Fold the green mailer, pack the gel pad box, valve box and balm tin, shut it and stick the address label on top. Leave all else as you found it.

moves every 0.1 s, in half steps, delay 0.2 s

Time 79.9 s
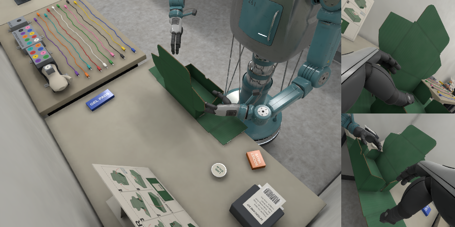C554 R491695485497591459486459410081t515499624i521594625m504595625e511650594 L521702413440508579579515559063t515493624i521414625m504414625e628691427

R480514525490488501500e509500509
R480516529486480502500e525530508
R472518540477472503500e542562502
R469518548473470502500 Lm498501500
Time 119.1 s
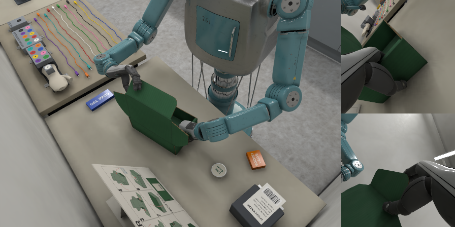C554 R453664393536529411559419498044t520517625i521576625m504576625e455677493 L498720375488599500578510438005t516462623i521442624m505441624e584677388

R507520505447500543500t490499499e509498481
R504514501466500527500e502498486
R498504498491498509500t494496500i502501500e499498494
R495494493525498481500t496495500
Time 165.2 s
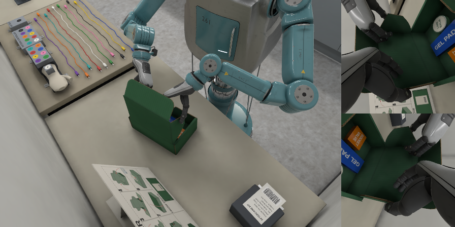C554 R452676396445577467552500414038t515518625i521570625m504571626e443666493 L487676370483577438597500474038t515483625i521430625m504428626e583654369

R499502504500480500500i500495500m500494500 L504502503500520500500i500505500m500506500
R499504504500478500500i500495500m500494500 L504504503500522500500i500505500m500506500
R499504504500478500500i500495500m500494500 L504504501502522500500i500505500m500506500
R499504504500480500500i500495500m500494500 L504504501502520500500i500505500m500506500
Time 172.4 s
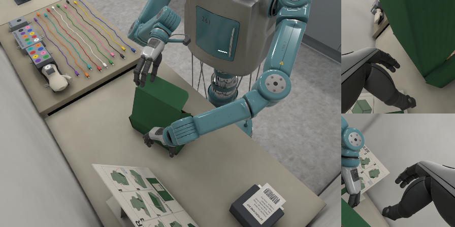C554 R467650391472582450465443426062t515508625i521585625m504585625e452668480 L474701355493599489582500443076t515499624i521408626m504408626e560643370

hold
hold
hold
hold
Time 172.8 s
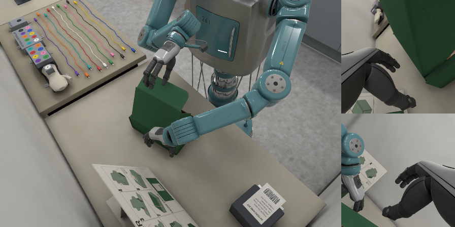C554 R476650387465581453451442435062t515508625i521585625m504585625e464668469 L474701355493599489582500443076t515499624i521408626m504408626e561643370

R506518511502500498500 L493520517498500502500
R515536520505500497500e502516516 L487540534495500503500
R518542519 L486544540495500503500
R514538516502500498500 L491536537
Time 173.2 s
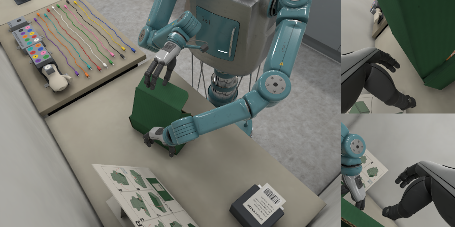C554 R477652389466582454451443434062t515508625i521585625m504585625e464669469 L473704357492599488582500443076t515499624i521408626m504408626e561644370

R515548520507500495500 L498528530498500502500
R519564525514500490500 L503522525
R515572522518500488500 L504512513
R510574514518500486500e509520523
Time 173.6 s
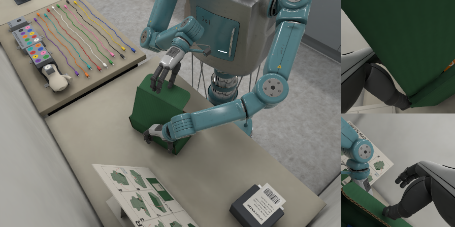C554 R480662393468585458449447432061t515509625i521585625m504585625e465673474 L471711364490598485582500443076t515499624i521408626m504408626e561649372

R503572505518500486500t500499500e505514519 Li501500500
R496570497516500488500e506512517
R491566491516500488500e504510513
R488560486516500488500e503506507 L500502502t500499500
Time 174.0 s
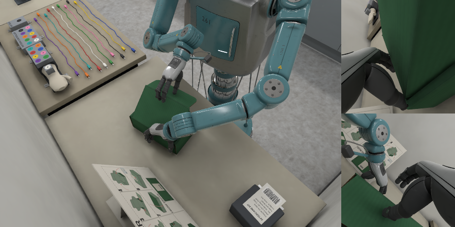C554 R483677396477592469445462426064t515506625i521585625m504585625e467678479 L472712365490598486583500443076t515499624i521407625m504408626e562650372

R486544484511500492500t500506500
R486530484507500495500t501510500
R490524488t501512500 Li502501500
R493526495t502514500
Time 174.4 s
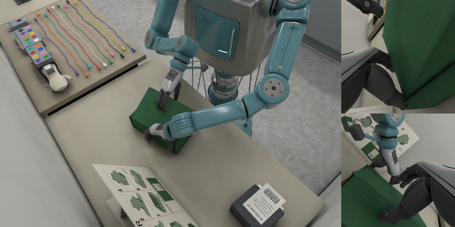C554 R482687395484597479443474422070t514500624i521585625m504585625e468679480 L472711365490598486583500444076t515499624i520407625m504408626e562650372

R496532497t502515500
R496534497t502516500 Lt501500501
R496530497500502500500t502517500
R496526497502502498500t502518500 Lt502500501i503500500
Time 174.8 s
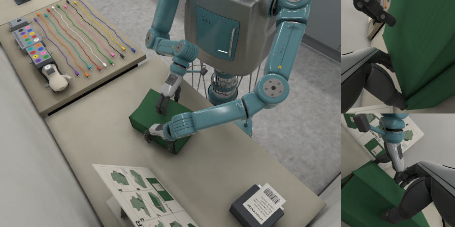C554 R482693395486597481442477422069t514501624i521585625m504585625e469680482 L472711365490598486583500444075t514498624i520408625m504408626e562650372

R494522497507502495500t502519500
R495518495511500492500t503520500 Lt502498500i501502500
R493512495509500493500t503521499 Lt501494501i501504501m500502500
Rt502511501i500498500m501499501 Lt501490501i501507501m500504500
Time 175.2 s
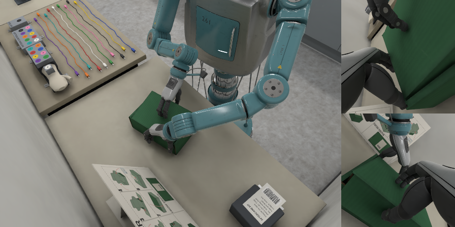C554 R483698396490599487441483421068t514503624i521585625m504585625e470681483 L472711364491599486583500444076t514499625i520408625m504408626e562650372

Ri500495500m501497501 Lt502492501i501505501m500503500
R495510495t501510501 Lt502496500i501503500
Lt501500499i501500500m500499500
Lt501502499i502498500
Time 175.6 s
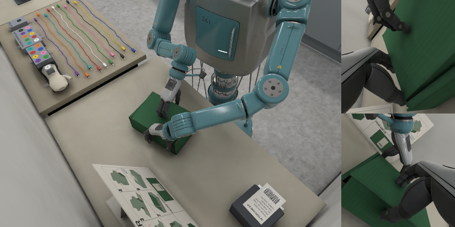C554 R482699396491599489441486420068t515501624i522584625m504584624e470681482 L471711365490599486583500444065t514492626i519413626m504411626e562649372

Lt501504500m500498500
Lt501504500i502498500
R496502497 Lt501504500i502498500m500498500
R496496497
R496486497 Lt501503500
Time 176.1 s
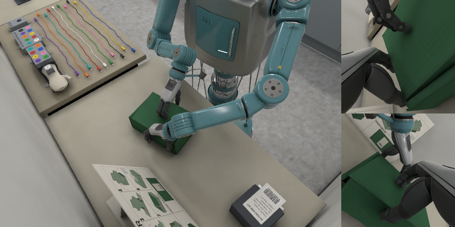C554 R482699396491599489441486421068t515500624i522583625m504584624e470681482 L471711365490599486583500444069t514494625i519411626m504409626e562649372

R495474495
R493466491e490484482
R492462489 Lt502500500
R490458486 Lt502498500i502501500m500501500
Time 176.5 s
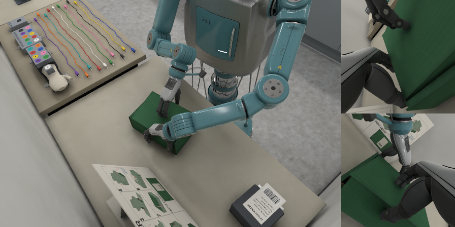C554 R482697396492599490441487420066t515501624i521581625m504583625e470680481 L471711365490599486583500444072t514496625i519409626m504408626e562650372

R488460484 Lt502497500i502502500
R486464484 Lt501499500i502501500
R488472486 Lt501501500
R490482488 Lt501502500i502499500m500499500
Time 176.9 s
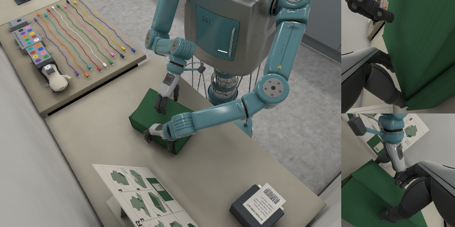C554 R481689394493599490441488420066t515501624i521580625m504583625e469677477 L472711365490599486583500444070t514495625i519410625m504409626e562649372

R491492491
Lt501502500
Li502499500
hold
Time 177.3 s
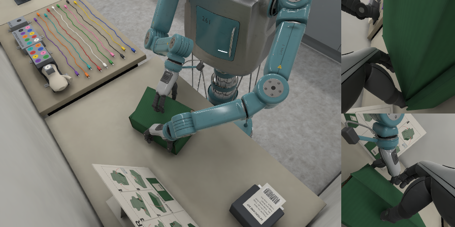C554 R480685393493599491441488420066t515501624i521580625m504583625e469675474 L472711365490599486583500444071t514495625i519410625m504408626e562649372

Lt501502500
R491500491
R488502486
R488502486
R488502486 Lt502500500
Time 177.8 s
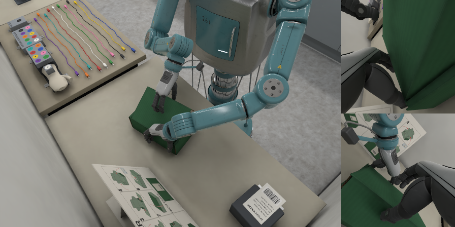C554 R480685392493599491441488420066t515500624i521580625m504583625e469675474 L472711365490599486583500444073t514497625i519409625m504408626e562649372

Lt502499500
hold
hold
R496510497 Lt501501500
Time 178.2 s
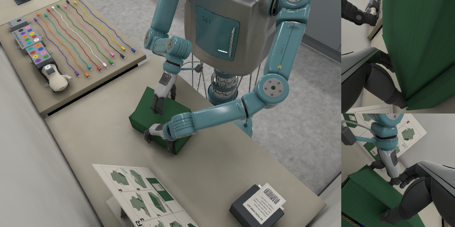C554 R479685391493599491441488420069t515498624i521580625m504583625e469674473 L472711365490599486583500444073t514497625i519409625m504408626e562649372

R500518502
R501524504t501515501i500499500 Lt501502500
R501526504t501516501m500499500
R501526506t501517501i499498500
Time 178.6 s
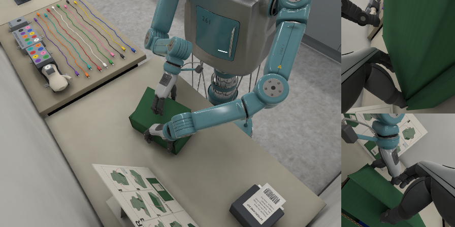C554 R479687391493599491441488420068t515498624i521580625m504583625e469675474 L472711365490599486583500444072t514496625i519409625m504408626e562649372

R501524504t501518501i499498500m500498500
R500516502t501519500i500497500
R496506497t500508500i500507500m500504500
Rt501509500
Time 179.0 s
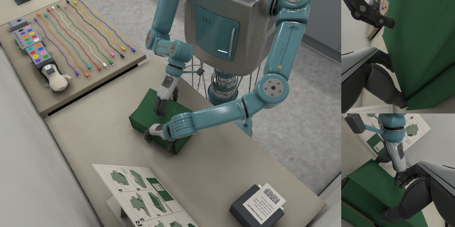C554 R481692393493599491441488420065t515501624i521579625m504582625e470678477 L472711365490599486583500444073t514497625i519409625m504408626e562649372

Rt501510500
Rt501512500
R496504497t501514500
R500516502t501515500
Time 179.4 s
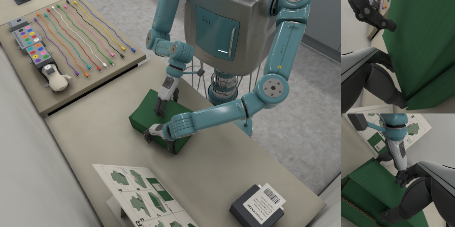C554 R481693393493599491441488420070t515501624i521585625m504585625e470678478 L472711365490599486583500444073t514497625i519409625m504408626e562649372

R501526506t501516500
R503528508t501516500
R501522506t501516500
R500512502t501515500
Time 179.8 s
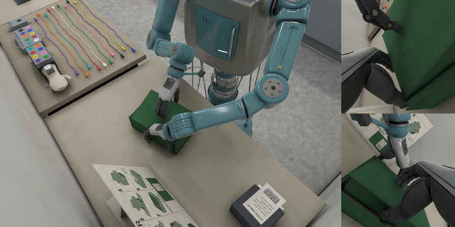C554 R482696395493599491441488420067t515504624i521585625m504585625e470679480 L472711365490599486583500444073t514497625i520409625m504408626e562649372

Rt501515500
Rm500498501
Rt500515500m500497501
R498504498t500509500i501505500m499502501e494498499 L500494500
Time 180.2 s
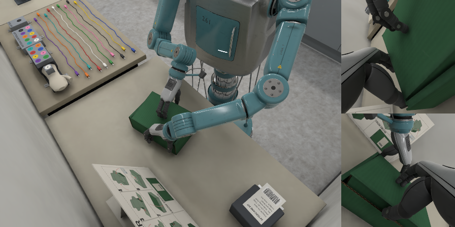C554 R482698396492599489441487420065t515507624i521586625m504588624e471681482 L472711365490599486583500444073t514497625i520409625m504408626e562649372

R504506503502500498500t500505501i501507500m499506501e496500499 L499472490500502500500t501502500i502498501m500499500
R507508507507500495500t500503501i500506500m500506501e502500498 L505452479502498502500t501504500i501497500m500498500
R507510509511500492500t501501501m500505501e505500495 L518444470503492507500i500497500m500497500
R505512507514500490500t500496500m500503501e505498491 L533448470506486511500
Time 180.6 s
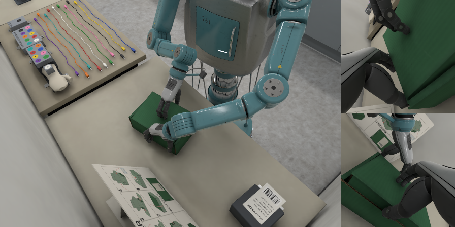C554 R483699396492599489441486420067t515508625i521590625m504590625e470681482 L472709364491599486583500444074t514497625i521408626m504408626e562648371

R504512503514500490500t500492499 L543450470508480513500i500499500
R504510503512500490500t500492499m500499500 L549452471510478514500
R502510502509500493500t500494499m500497500 L549452471512478514500
R500512500507500495500m501495500 L542462476510480512500
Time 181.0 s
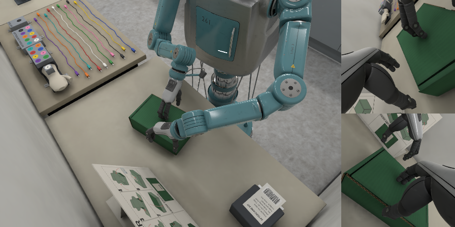C554 R484701398498600497440496420074t515506625i521593625m504597626e471681481 L478698358485598489588508452080t515501625i521406626m504405626e573645366

R500516500m501494501 L522480485
R502518502m501493501 L507494495
Rm501493501
Rm501492501
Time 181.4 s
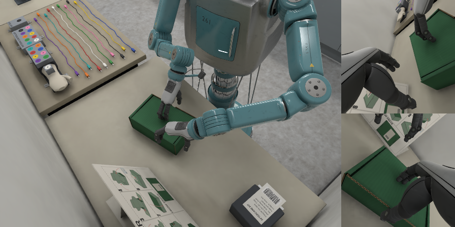C554 R484701398500600500440500420080t515501624i521593625m503598624e472680480 L486690353479597492592517465080t515501625i521406626m504405626e586644364

Rm501491502
Ri500501500m501490502 L498502500
hold
Rm502489501
Rm502489501 L498502498
Rm502488501
hold
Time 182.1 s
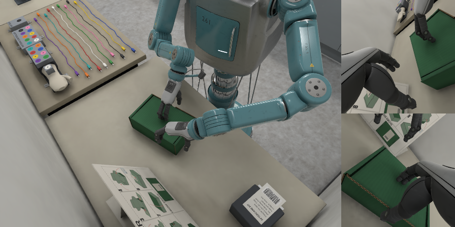C554 R484701398499600499440499420080t515501624i521593625m504597625e472680480 L486690353479597493592517465080t515501625i521406626m504405626e586644364

Rm501487502
hold
R505516505t500502500i500499500m501490501 L502500498t500501500i500501500m500501500
R503488505t500508500i500493500m500490500 L533498484501492506500t500495500i500506500m500507500e543492498
R503454505507496495500t500513500i500488500m500487500 L573494468504482513500t500491500i500511500m500512500
R490440499502484498500t500512500i500488500m499489500 L601492458506478517500t500491500i500511500m500512500
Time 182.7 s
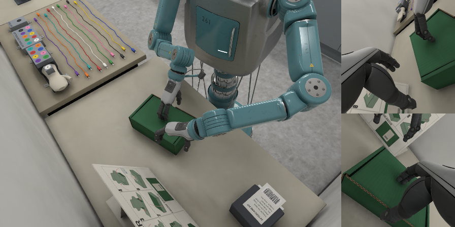C554 R484701398499600499440499420077t515502624i521593625m504595625e471680480 L486690353478597493592518465080t515501625i521406626m504406626e586644364

R476454499500470502500t500511500i500488500m500488500e452476499 L605490457503478519500t500492500i500511500m500512500
R462478501499458504500t500510500i500488500m500488500e425470517 L601492456504476517500t500492500i500511500m500512500
R455488502497452504500t500509500i500493500m500490500e425472530 L599492456504476517500t500492500i500512500m500513500
R457492502497450504500t500502500i500494500m500495500e442480536 L601492456504478517500t500492500i500512500m500507500
